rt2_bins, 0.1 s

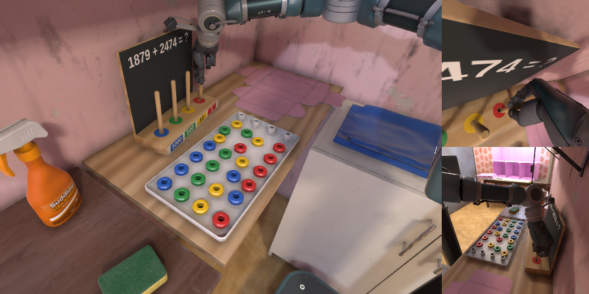R 699 -95 108, -13 8 -99, 81 -57 -16, 1, tips 15 36 124, 24 49 125, 6 56 126, -10 43 56, -22 42 51. Camera 170 425 457, 48 -59 -65, -74 -67 6

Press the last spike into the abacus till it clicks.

0 128 129 127 128 128 128 255 128 128 128 128 128 128 128 128 128 128 128 128 128 128 128
